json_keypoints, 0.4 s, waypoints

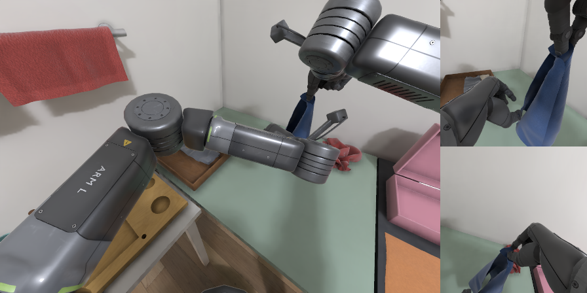R 613 -147 1092, 38 -4 -92, 73 -61 32, 0, tips 15 40 125, 17 54 126, 7 45 62, -10 43 56, -22 42 51. L 589 -92 946, 66 -29 -70, -57 -79 -21, 12, tips 15 -28 124, 15 -66 125, 6 -44 75, -10 -40 66, -22 -39 60. Base. Head 12 32. Camera 171 17 1263, 73 17 -66, 20 -98 -4
{"right": {"points": [566.6, -143.2, 1203.0, 605.2, -141.4, 1089.0, 619.8, -153.5, 1095.4], "thumb": [14.5, 40.0, 124.9], "index": [16.7, 54.1, 126.3], "middle": [6.5, 44.7, 62.5], "ring": [-10.1, 43.2, 55.7], "little": [-21.8, 41.6, 50.8]}, "left": {"points": [510.2, -56.8, 1030.0, 579.9, -104.1, 943.2, 598.0, -78.9, 949.8], "thumb": [14.9, -27.9, 124.2], "index": [15.0, -65.6, 125.0], "middle": [6.5, -43.7, 74.5], "ring": [-9.8, -40.0, 66.4], "little": [-21.5, -39.0, 60.0]}, "base": [0.0, 0.0, 0.000], "head": [0.202, 0.550]}

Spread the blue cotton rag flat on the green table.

{"right": {"points": [567.2, -143.4, 1202.6, 605.4, -141.4, 1088.4, 620.6, -154.1, 1095.2], "thumb": [16.4, 53.2, 120.4], "index": [18.8, 40.1, 121.1], "middle": [6.5, 44.7, 62.4], "ring": [-10.1, 42.9, 55.7], "little": [-20.9, 40.4, 52.1]}, "left": {"points": [524.4, -66.0, 1017.6, 594.2, -113.6, 930.8, 612.5, -88.1, 937.5], "thumb": [15.0, -27.7, 124.2], "index": [14.7, -66.0, 125.0], "middle": [6.6, -43.6, 73.7], "ring": [-9.9, -40.0, 66.4], "little": [-21.4, -39.4, 59.5]}, "base": [0.1, 0.1, 0.000], "head": [0.198, 0.547]}
